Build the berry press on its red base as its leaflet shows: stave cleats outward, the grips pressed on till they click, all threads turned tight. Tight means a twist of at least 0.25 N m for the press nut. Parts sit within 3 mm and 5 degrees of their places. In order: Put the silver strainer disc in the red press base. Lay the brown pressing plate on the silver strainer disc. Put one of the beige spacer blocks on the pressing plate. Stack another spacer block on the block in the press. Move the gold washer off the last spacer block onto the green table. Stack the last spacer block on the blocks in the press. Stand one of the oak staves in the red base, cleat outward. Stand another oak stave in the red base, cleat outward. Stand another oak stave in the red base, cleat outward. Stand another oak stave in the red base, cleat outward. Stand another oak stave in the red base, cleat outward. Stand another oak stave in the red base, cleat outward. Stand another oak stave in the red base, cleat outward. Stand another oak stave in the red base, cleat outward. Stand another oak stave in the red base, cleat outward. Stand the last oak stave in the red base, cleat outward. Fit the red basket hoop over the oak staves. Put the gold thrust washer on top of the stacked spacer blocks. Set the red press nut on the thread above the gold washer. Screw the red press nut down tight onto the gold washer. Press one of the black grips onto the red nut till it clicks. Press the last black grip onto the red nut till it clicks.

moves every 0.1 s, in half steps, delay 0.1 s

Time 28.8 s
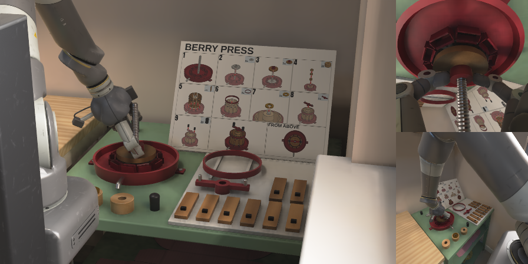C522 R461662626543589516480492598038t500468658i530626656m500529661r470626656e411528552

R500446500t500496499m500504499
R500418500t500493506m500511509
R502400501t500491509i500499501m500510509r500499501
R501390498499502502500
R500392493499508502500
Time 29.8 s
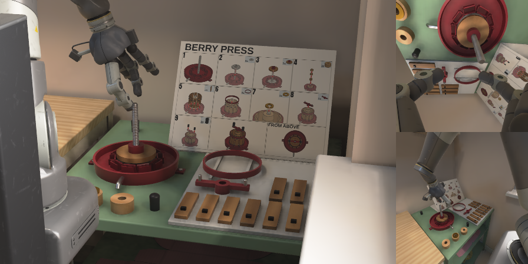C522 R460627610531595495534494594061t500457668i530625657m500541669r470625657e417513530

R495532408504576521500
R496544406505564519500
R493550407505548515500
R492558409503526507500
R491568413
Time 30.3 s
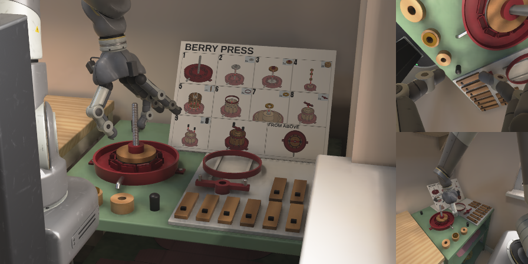C522 R458639585513599488576498565060t500458667i530625657m500541669r470625657e421509521

R491578425e493502503
R495584439
R497590458
R498586476
R499552490
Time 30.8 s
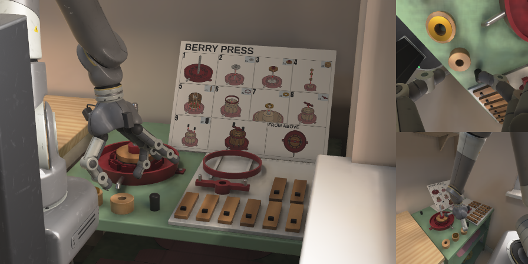C522 R457663570513598488576498565060t500458667i530625657m500541669r470625657e420513530

R501516498
hold
hold
R500520500t500502498m500496494
R498540499t500504493m500495492
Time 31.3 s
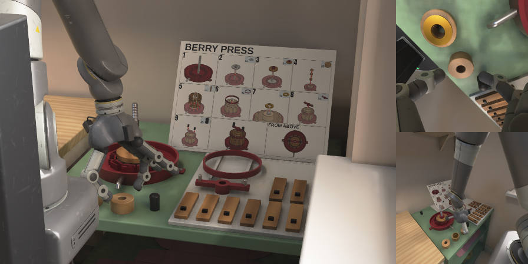C522 R457666570513598488576498565058t500458666i530625657m500539668r470625657e420515534

R499538502t500504493m500496492
R500526500m500496496
R501514498t500501499m500495499
Rt500498506i500499501m500497500r500499501
Rt500501506i500496504m500494499r500496504
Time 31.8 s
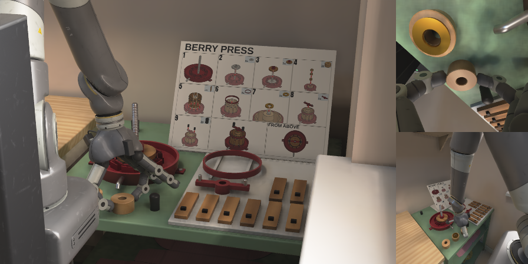C522 R457673570513598488576498565049t500461661i530625657m500533661r470625657e420518540

Rt500505503i500491507m500491497r500491507
Rt500506500i500491507m500493497r500491507
R500498500t500508496i500492506m500490497r500492506
R500490500t500509492i500492506r500492506
R500476500i500492505r500492505
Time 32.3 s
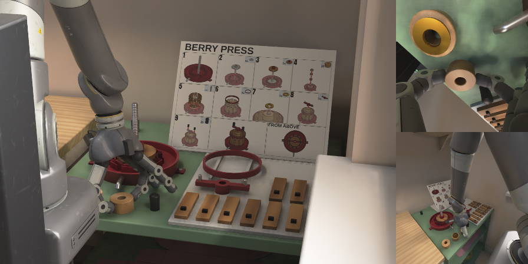C522 R457672570513598488576498565046t500463662i530613666m500531660r470613666e420518539

R500452504i500492505r500492505
R502434513t500507497i500492505r500492505
R503422530i500492505r500492505
R503420549
R505422561
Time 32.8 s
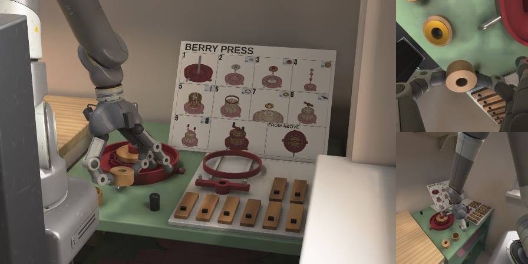C522 R457654576513599489576498565046t500463660i530601674m500532661r470601674e420511526

R507426570
R507432574
R508436577
R507440581
R507442581
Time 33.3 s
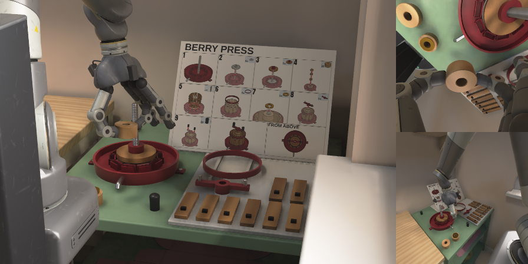C522 R459635596513598488576498565046t500463660i530600675m500532661r470600675e420512528

R508446584
R509452587
R508464591
R508478588
R507506567
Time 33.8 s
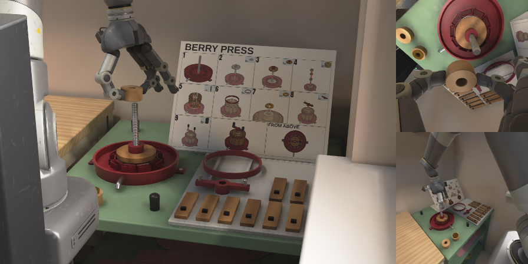C522 R461624620513598488576498565046t500463660i530600675m500532661r470600675e420520543

R504528540
R501524517
hold
R500500500
hold
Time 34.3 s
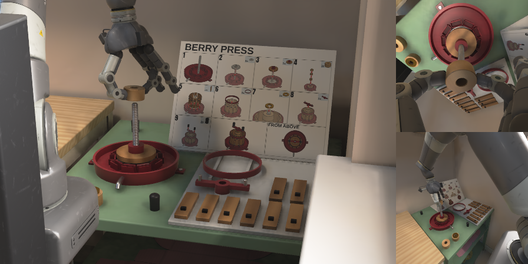C522 R461628626513598488576498565046t500463660i530600675m500532661r470600675e420524548

hold
R500504500504500493500
R500510500509500489500
R497516501507500492500
R500522500
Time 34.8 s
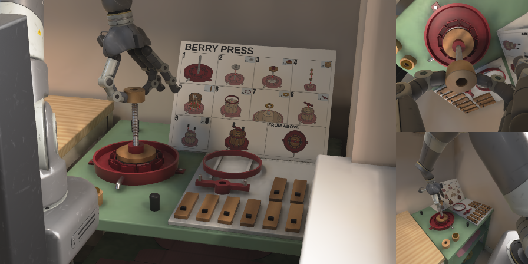C522 R461630626518598492576492565046t500463660i530600675m500532661r470600675e418523547

R502534501501500498500
R500546500
R498560499
R500572500
R500578500
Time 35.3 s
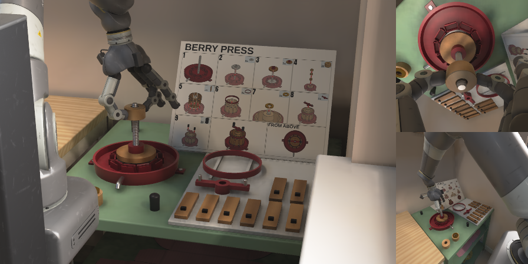C522 R461645626518598492576491565046t500463659i530600675m500532661r470600675e418527552

R500574500e495528532
R500554500e495522525
R500534500
R501514498
R501504498
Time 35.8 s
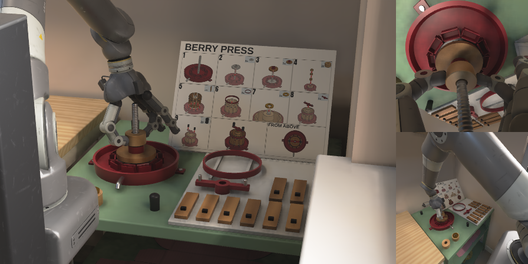C522 R461658626518598492576491565046t500463659i530600675m500532661r470600675e417532558

hold
Rt500506498i500499500m500489496r500499500
Rt500505499m500492497
R500498500t500502499m500497499
Rt500499501i500501500m500501500r500501500
R502498501t500498503m500502500
R502494501t500498505m500503500
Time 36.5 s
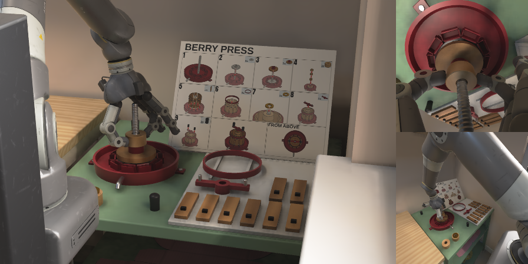C522 R461657626518598492576491565049t500461661i530600675m500534661r470600675e417532558

R500474500t500496508m500504503
R500448500t500495508i500512493m500507509r500512493
R500420500t500499503i500518488m500505508r500518488
R498402499500502500500t500500498i500517488m500502504r500517488
R492398493499514502500t500500498i500513490r500513490
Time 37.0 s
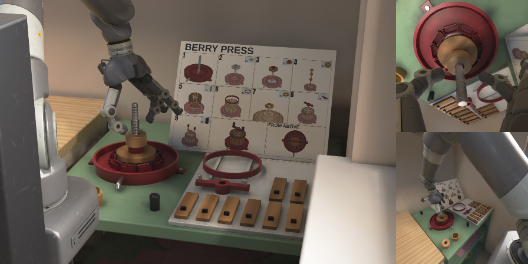C522 R461641626518598493576490564060t500457669i530615665m500541669r470615665e417526550

R484406484501528503500t500501497i500509493r500509493
R465444465502550504500t500501498
R447484445501570505500t500500499i500502498r500502498
R438514437501578505500
R438528437504578505500i500502498r500502498
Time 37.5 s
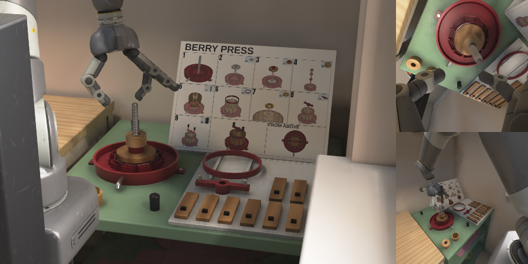C522 R451629615510599489598492518060t500457667i530622659m500541669r470622659e413518539

R440536436505578503500i500503497r500503497
R440542436505578503500
R441546439506578501500
R444548441507578500500i500504496r500504496
R446552442507576500500e475492468
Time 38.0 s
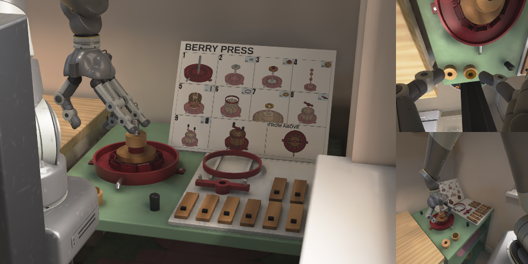C522 R434641598501600492584495446060t500457667i530622659m500541669r470622659e408514529

R447556445507576500500
R449562449507578497500
R455568454505576496500
R468574467505562496500
R481572481502548497500
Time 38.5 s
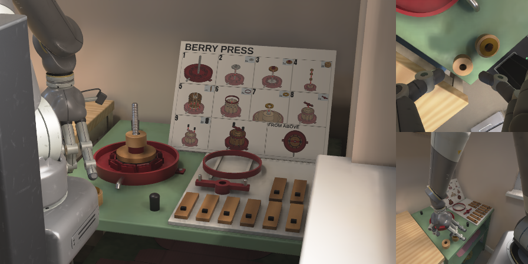C522 R422659586500600498529498404060t500457667i530622659m500541669r470622659e398515527

R493546491501526498500
R499514497
hold
hold
R497522501500500500500t500502498i500503498m500496494r500503497
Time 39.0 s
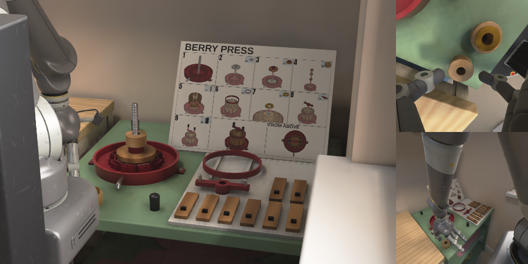C522 R421665584500600498517498402061t500457667i530622659m500541669r470622659e395518530

R498540499t500505493m500495493
R500538500t500505493m500495493
R501524498m500496496r500503497
R501512498t500501497m500496498
R500506500t500500503m500499500
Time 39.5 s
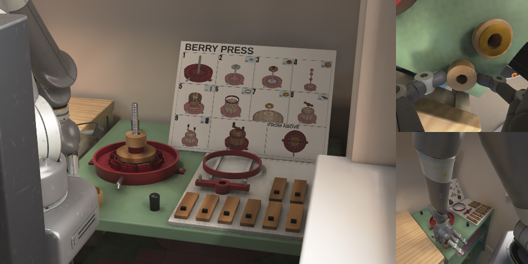C522 R421673584500600498517498401048t500462659i530624657m500534661r470621660e393522537

Rt500500506i500497503m500496499r500502498
Rt500503505i500493506m500493498r500498502
Rt500505502i500493506m500491497r500494505
R500498500t500506499i500492506m500490496r500493506
R500486500t500508493i500492506m500490497r500492506
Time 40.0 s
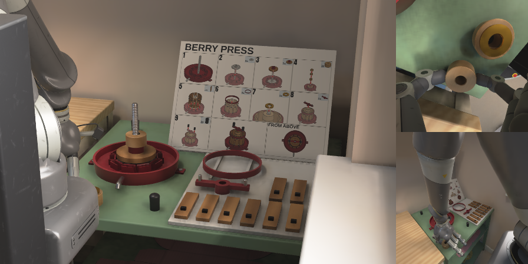C522 R420673584500600499517498401046t500462664i530617663m500531660r470615665e393522537

R503470502t500509492i500492506r500494504
R517450515500498500500t500508493i500492505m500491498r500495503
R530436532500496500500t500507496i500492505r500496502
R545428546500494500500i500492505r500495503
R552424552498492499500i500492504r500494504
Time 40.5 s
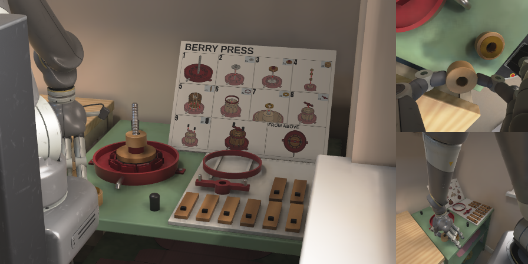C522 R427658591500600499520499402045t500464659i530605672m500532661r470606671e397517530

R557424557498494499500r500494503
R557424560500494500500
R558426558500492500500i500495502
R558428558500492500500r500497501
R559430561500492500500m500489496r500496502
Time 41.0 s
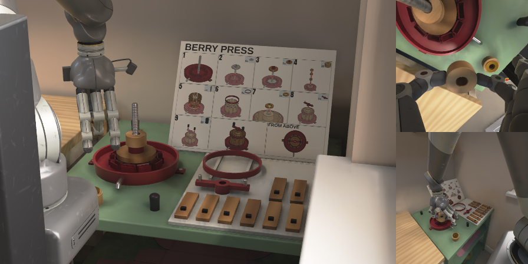C522 R442638606500600499527499404045t500464659i530596676m500532661r470599674e404516533

R561434562500492500500r500495502
R566442565500492500500
R566456565500494500500
R551490554500496500500
R534522537500496500500
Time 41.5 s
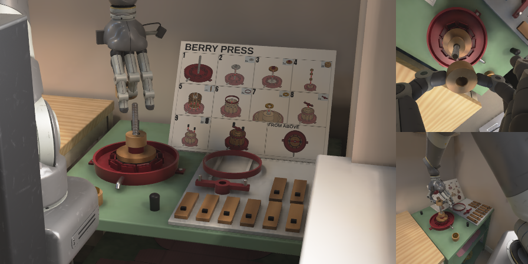C522 R459625623500600498533498406045t500464659i530595676m500532661r470594676e410523545

R517524517
R506508506503500499500
hold
hold
R498506499493500496500
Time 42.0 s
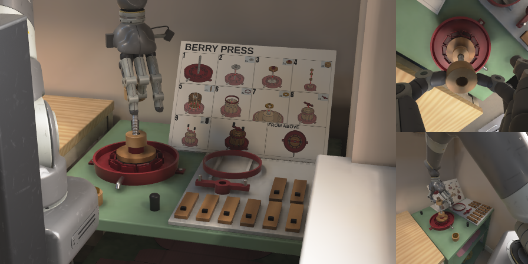C522 R461628626500600498534498406045t500464659i530595676m500532661r470594676e411525548

R498512499486500492500
R497520501488500493500
R500526500
R501536498
R501550498
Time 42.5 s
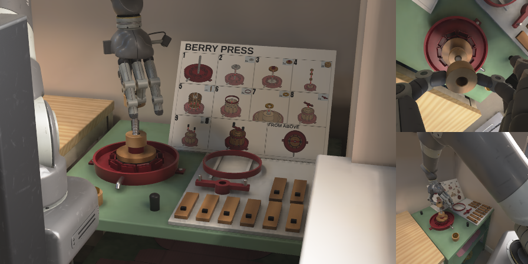C522 R461634625505599491534490406045t500464659i530595676m500532661r470594676e408530554

R500566500
R500574500
R500558500500500500500
R500536500
R500518500
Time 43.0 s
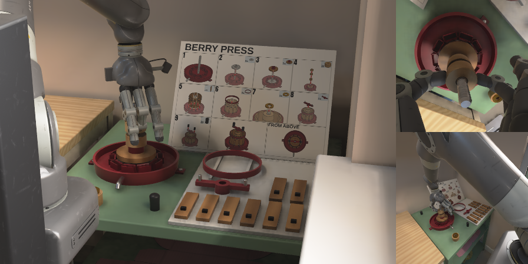C522 R461650626505599490534489406045t500464659i530595676m500532661r470594676e408536560

hold
hold
hold
R500498500t500504499m500492497
Rt500501499m500497499
R500498500t500499501m500501500
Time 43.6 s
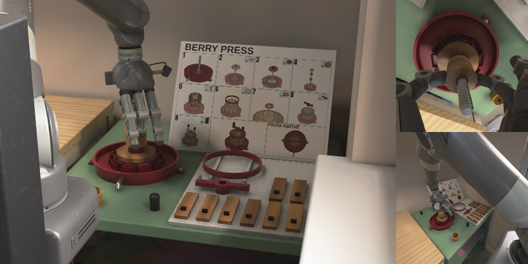C522 R461651626505599491534490406046t500463659i530595676m500532661r470594676e408536560

R500496500t500498503m500502500
R500488500t500498505m500503501
R501478498t500498505
R501456498m500502501
R500434500t500502497i500514493m500503503r500514493
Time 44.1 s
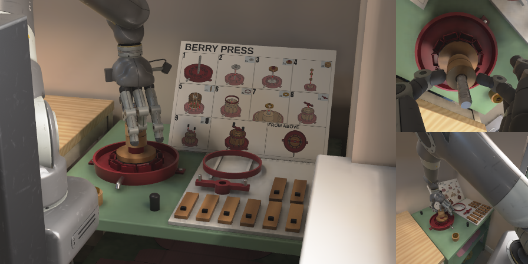C522 R461647625505599491534490406053t500460664i530595676m500535661r470594676e408533558

R500422500t500502497i500516492r500516491
R500426500t500500498i500517490r500517490
R500456500i500515489m500500501r500515490
Ri500513490r500512491
Ri500509493r500509493
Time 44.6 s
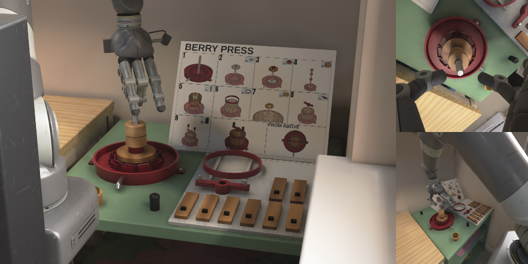C522 R461630625505599491534490406055t500460663i530617663m500538665r470617664e409529552

Ri500505496r500506495
R497498493t500502497i500503498m500496495
R484494465502500501500t500503498i500501499m500497499
R470494433t500507498i500497502m500490498r500496503
R461514418503500502500t500502498i500501499m500500499r500501499
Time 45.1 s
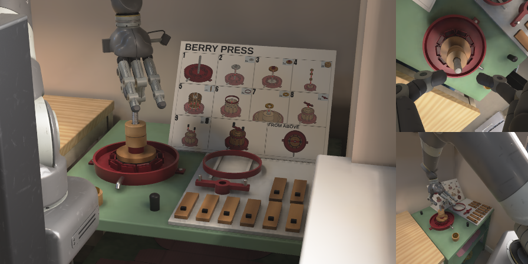C522 R458630620504600492534491406049t500462661i530623658m500535662r470624658e407523545

R461540418t500503501i500501499m500494497r500498501
R462556419502500501500t500498500m500503498r500503498
R463560422502500501500t500499499i500505496
R465560423502500501500
R464564425502500501500i500504497
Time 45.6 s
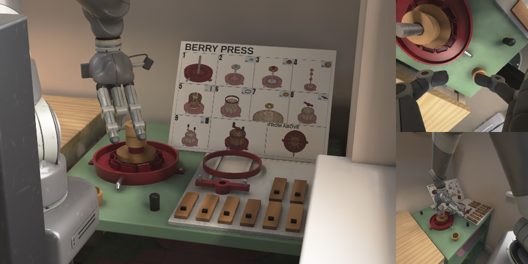C522 R448643598503600495534494406046t500464659i530623659m500533660r470625657e405516532

R464564425501500503500
R467564427501500503500
R473568440502500501500
R478564454502500501500
R489538475
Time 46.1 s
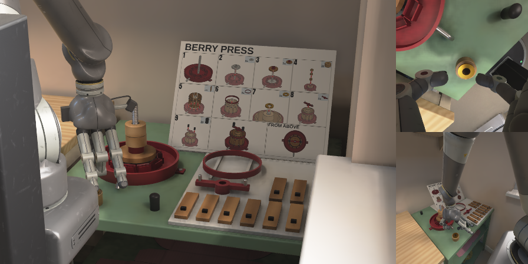C522 R439661579501600496534496406047t500464658i530624658m500534660r470624658e404515531

hold
R500500500
hold
Rt500503499m500496500
R500510500m500495500
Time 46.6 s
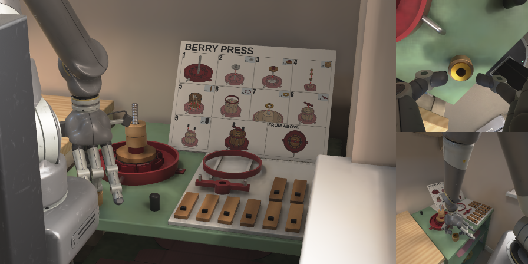C522 R438665577501600496534496406047t500464658i530624658m500534660r470623658e405516532

R497518501m500495500
R497516501t500506500m500495500
R500510500m500495500
Rt500505500m500495500
R500502500t500503500m500495500
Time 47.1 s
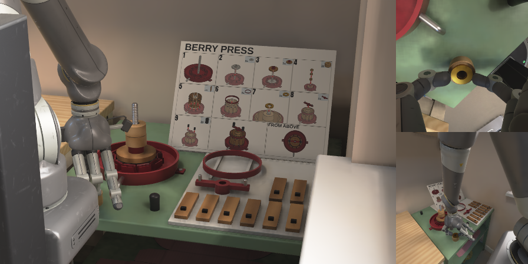C522 R438668577501600496534496406032t500470658i530624658m500526660r470623658e404517535

Rt500499500m500499500
Rt500500499i500498501m500496498r500499501
Ri500495504r500495504
Rt500503499i500494505m500495498r500493505
Ri500497502m500496499r500494505
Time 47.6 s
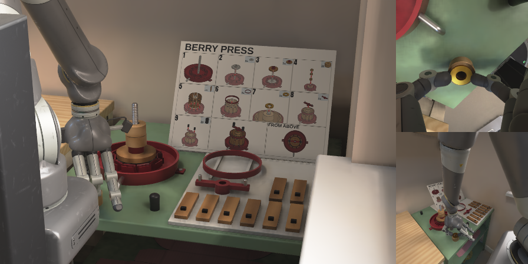C522 R438668577501600496534496406032t500470658i530617664m500525660r470620661e404517535

R500498500i500499501r500492506
R500488500r500492505
R507476497r500496502
R533468487i500501499r500496502
R563472477m500495498r500496503
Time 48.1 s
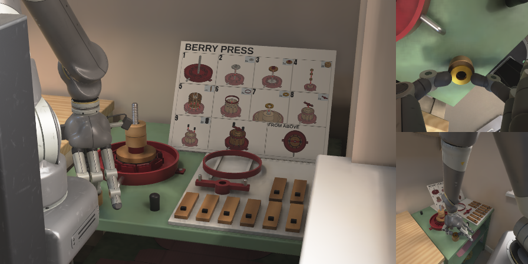C522 R439665577501600497534496406031t500471658i530614666m500525660r470610668e406515531

R581496469
R584526469i500498501r500497502
R569550474i500497502
R551558481i500496502
R527544490i500496502
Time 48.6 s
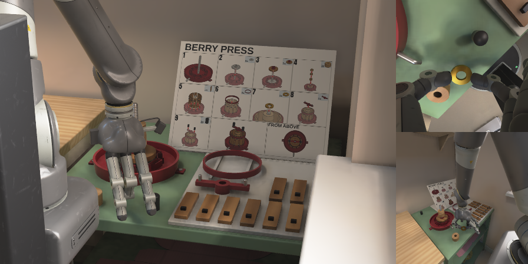C522 R459670570500600496534496406031t500471658i530611667m500525660r470605671e417519540

R507528497i500496502
R498512499i500496502
hold
hold
hold
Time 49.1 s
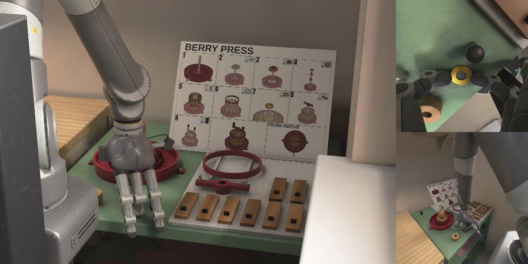C522 R461675569501600496534496406031t500470658i530605671m500525660r470605671e419521544

Rt500501499m500498499
R500498500t500500499m500499500
Rt500498500m500502500
R500494500t500497500m500503500
R500478500t500494500i500504498m500507500r500504498
R495458501t500491505i500511493m500514508r500511493
R471444510t500491508i500513491m500513509r500514490
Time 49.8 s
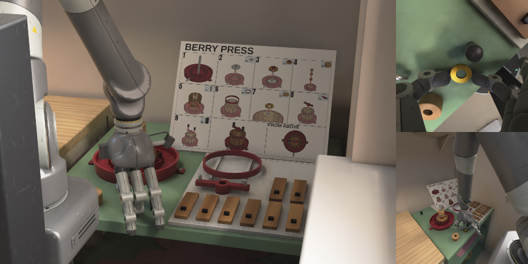C522 R461671569501600497534497406040t500467658i530608669m500530661r470608670e417518539

R444438520502500501500i500512491m500508506r500512491
R422450528i500509493r500509493
R414472530i500506495
R427510528500500500500r500502498
R445538521r500502498
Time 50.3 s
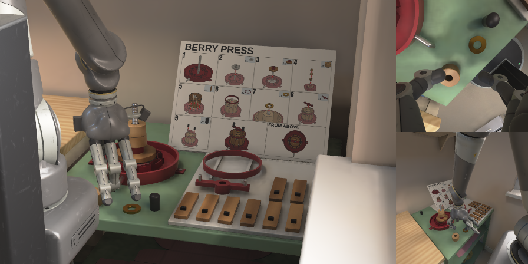C522 R444660575501600498534498406059t500458667i530623658m500540669r470623659e407513528

R472532511t500500499i500501499
Rt500499500r500503497
R498500499
R501500498502500501500r500504497
Rr500504496
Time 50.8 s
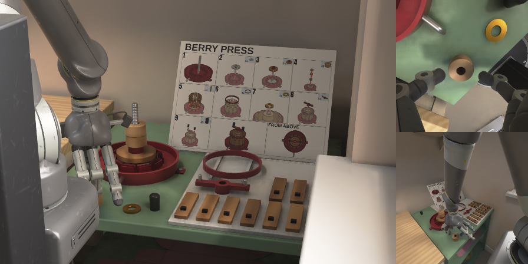C522 R438665577501600498534498406059t500458666i530624657m500540669r470622660e405515531

Rr500502498
R500504500t500502498m500496494
R500520500t500505492m500495492
R502538501m500495493
R500538500m500496497
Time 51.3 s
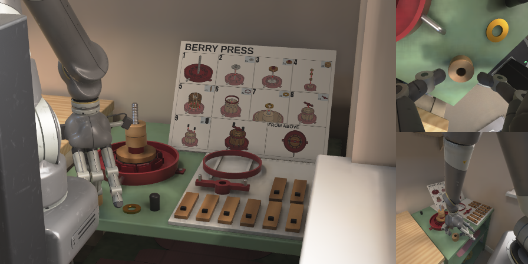C522 R438668577501600498534498406051t500461662i530624657m500535662r470625657e405518535

R500526500m500496499
R500512500t500498505m500499500
R500504500t500500506i500497503m500496498r500497503
Rt500504504i500494505m500492497r500493506
Rt500506501i500493506m500492497r500493506
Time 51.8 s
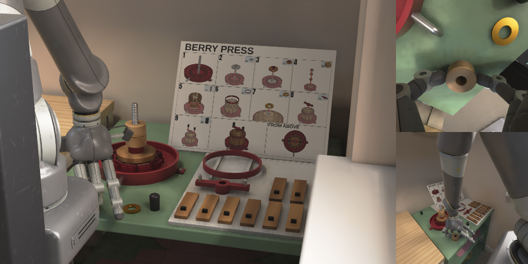C522 R438673577501600498534498406048t500461663i530623658m500532660r470623658e405519539

Rt500506499i500492506m500490497r500492506
R500498500t500508494i500492506r500492506
R500488500t500508493i500492506m500491498r500492506
R502472501i500492505r500492505
R507452516i500492505r500492505
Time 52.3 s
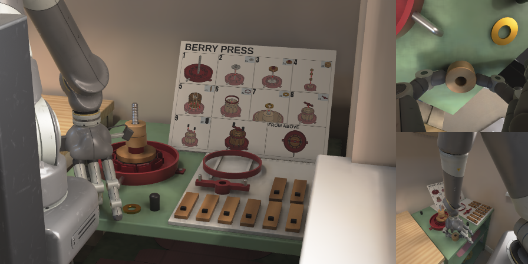C522 R438671577500600498534498406045t500463660i530611667m500532660r470611668e405518536

R517438534i500492505r500493504
R525428552i500492505r500492504
R530424562i500491504
R532424568i500494503r500494503
R532426568i500495502r500494502
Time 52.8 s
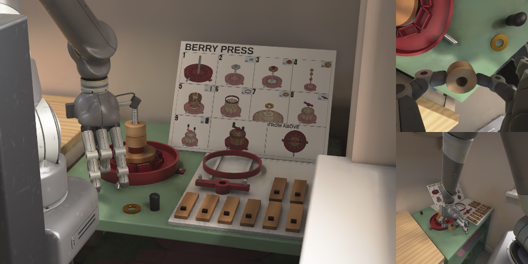C522 R444652589500600499534499406045t500463659i530598675m500532660r470600674e406515530

R532426571
R534426572
R536428573
R536432575
R536440580
